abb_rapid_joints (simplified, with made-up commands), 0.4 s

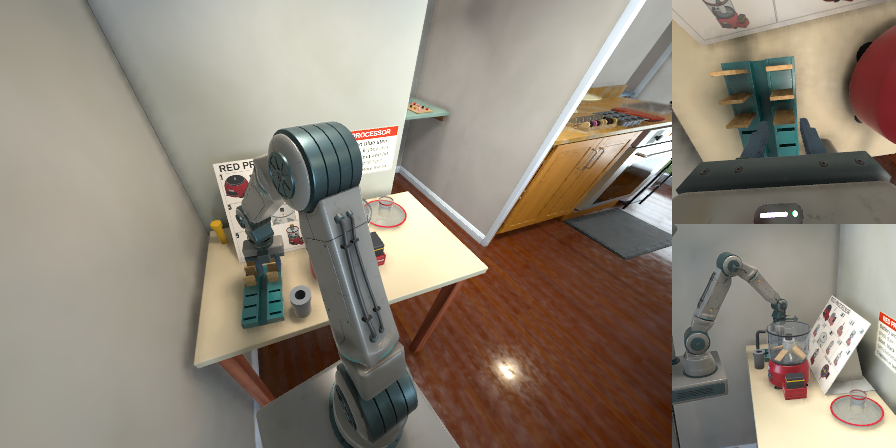R joints 0 23 13 115 -7 43 33, 497 81 97, 0 0 -100, -28 -96 0, 44. Torso joints 554. Base. Camera -2 110 684, 66 -36 -66, -48 -88 0
MoveAbsJ [-0.1,22.6,12.5,115.2,-7.1,42.6,32.8], v10, fine, tool0;
g_MoveTo 44.4;
Set_torso [553.8];
Set_base [0.0,0.0,0.0];

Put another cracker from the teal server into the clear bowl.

MoveAbsJ [-0.5,24.8,11.9,116.1,-7.8,39.6,33.3], v60, fine, tool0;
